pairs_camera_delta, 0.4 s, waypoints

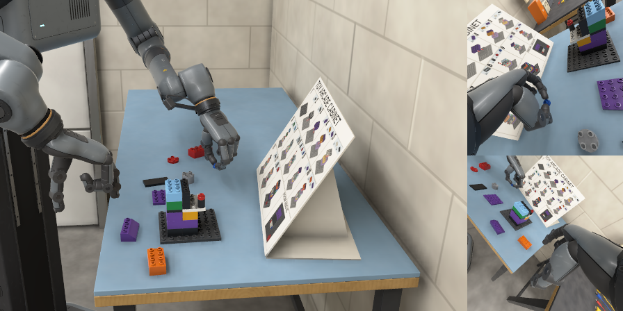R -239 70 908, -2 92 39, 90 -16 41, 52, tips 17 0 124, 28 93 125, 6 44 75, -13 40 67. L -38 28 1358, -2 92 39, -67 -30 68, 3, tips 17 -30 108, 25 -56 109, 6 -45 64, -13 -42 57. Base. Camera 617, 2 -92 -39

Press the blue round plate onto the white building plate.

R: position x=+0 y=+0 z=+0 grip=+1 thumb thumb_x=+0 thumb_y=-1 thumb_z=+0 index index_x=+0 index_y=+0 index_z=+0 middle middle_x=+0 middle_y=+0 middle_z=+0 ring ring_x=+0 ring_y=+0 ring_z=+0 | L: position x=-21 y=+13 z=-130 rotation rx=+0.2 ry=-9.9 rz=-4.5 grip=-3 thumb thumb_x=+1 thumb_y=-5 thumb_z=-2 index index_x=+0 index_y=+4 index_z=-2 middle middle_x=+0 middle_y=+0 middle_z=+0 ring ring_x=+0 ring_y=+1 ring_z=+1 | base forward=+0 left=+0 turn_left=+0.0
